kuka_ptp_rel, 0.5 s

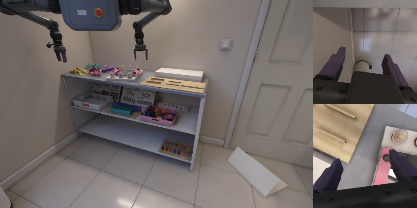R joints 98 44 -123 116 -74 10 146, 326 -262 1009, -33 -8 -94, -22 98 0, 94. L joints 83 89 -107 121 -69 -12 87, 302 451 992, 0 0 -100, -53 -85 0, 76. Torso joints 711. Base. Camera -1107 -372 1239, 90 -2 -44, -2 -100 1

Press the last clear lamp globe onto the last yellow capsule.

R: PTP_REL {A1 0.07, A2 -0.05, A3 0.02, A4 -0.18, A5 -0.07, A6 0.09, A7 -0.13}
L: PTP_REL {A1 0.01, A2 -0.13, A3 0.01, A4 -0.04, A5 0.04, A6 0.01, A7 0.09}
SET_base({forward -20.3, left -42.7, turn_left -0.74})
